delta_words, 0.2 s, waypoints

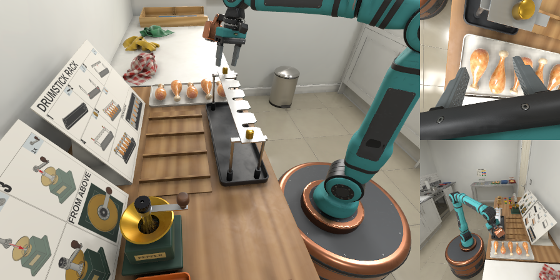R 67 371 886, -13 97 -19, -82 -21 -53, 67. Camera 1394, 1 65 76, 100 -1 0

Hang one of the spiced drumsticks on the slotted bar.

R left 2 down 28 away 13 tipnear 6 cw 6 tipright 7
